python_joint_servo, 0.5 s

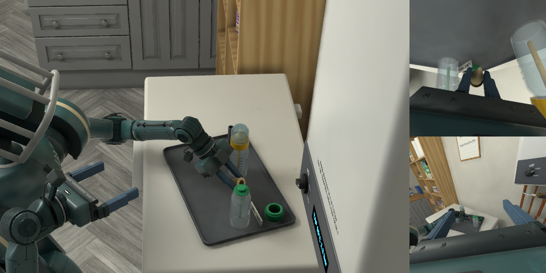R joints 76 48 -10 133 -91 71 24, 344 -121 492, 59 81 -7, 81 -58 12, 110. L joints 11 49 -1 116 46 -73 -7, 513 356 74, 70 -9 -71, 38 89 25, 26. Torso joints 368. Base. Camera 731 -1030 1443, -17 74 -65, 97 23 1
right.servo_j([1.324, 0.846, -0.180, 2.320, -1.586, 1.237, 0.418])
right.gripper.move(0.110)
left.servo_j([0.196, 0.859, -0.012, 2.022, 0.800, -1.276, -0.128])
left.gripper.move(0.026)
torso.move(0.368)
base.move(0.000, 0.000, 0.000)

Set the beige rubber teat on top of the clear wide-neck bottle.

left.servo_j([0.538, 0.988, -0.294, 2.051, 0.810, -1.537, -0.436])
left.gripper.move(0.024)
